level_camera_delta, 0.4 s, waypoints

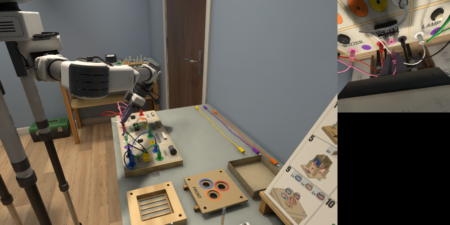R -199 398 805, -56 81 -18, 29 -1 -96, 12. Base. Camera 1285, -1 43 90, 100 3 0

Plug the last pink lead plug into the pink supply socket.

R501511499501501500488
